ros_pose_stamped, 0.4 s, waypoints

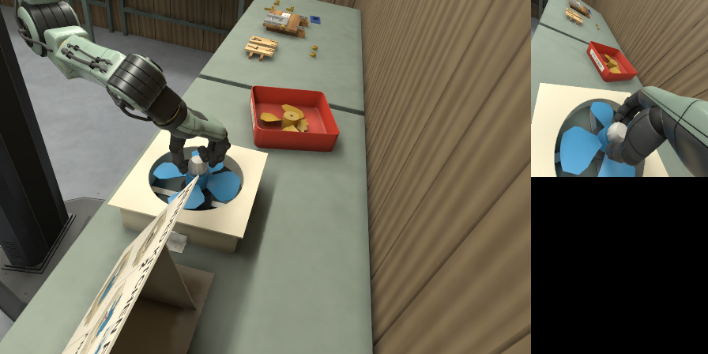R 493 -207 124, 0 0 -100, 76 65 0, 46, tips 20 23 149, 30 89 150, 8 88 149, -13 48 79. Camera 596 -814 657, 6 74 -67, 99 5 15
pose: {position: {x: 0.4933, y: -0.2073, z: 0.1237}, orientation: {x: 0.420, y: 0.907, z: 0.000, w: 0.003}}
gripper: {position: 0.0459}
thumb: {thumb_x: 0.0196, thumb_y: 0.0235, thumb_z: 0.1485}
index: {index_x: 0.0303, index_y: 0.0888, index_z: 0.1497}
middle: {middle_x: 0.0083, middle_y: 0.0881, middle_z: 0.1493}
ring: {ring_x: -0.0132, ring_y: 0.0482, ring_z: 0.0795}

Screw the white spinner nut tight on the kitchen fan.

pose: {position: {x: 0.4933, y: -0.2073, z: 0.1237}, orientation: {x: 0.204, y: 0.979, z: 0.001, w: 0.000}}
gripper: {position: 0.0378}
thumb: {thumb_x: 0.0196, thumb_y: 0.0285, thumb_z: 0.1486}
index: {index_x: 0.0303, index_y: 0.0828, index_z: 0.1497}
middle: {middle_x: 0.0083, middle_y: 0.0841, middle_z: 0.1493}
ring: {ring_x: -0.0132, ring_y: 0.0482, ring_z: 0.0796}
